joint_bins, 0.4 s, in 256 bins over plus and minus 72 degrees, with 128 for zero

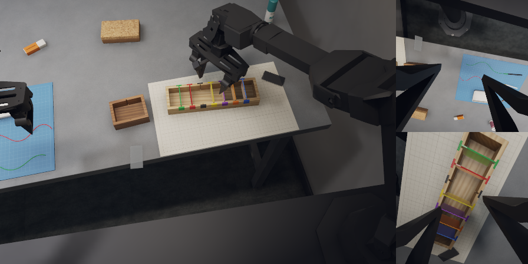R joints 28 35 74 8 72 78, 488 -210 67, -7 10 -99, 79 61 0, 66. L joints 42 7 89 3 84 40, 345 199 210, -4 -3 -100, 3 100 -3, 66. Camera 25 -102 767, 43 -7 -90, -15 -99 0

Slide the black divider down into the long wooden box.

119 132 122 133 141 52 255 128 128 128 128 128 128 255
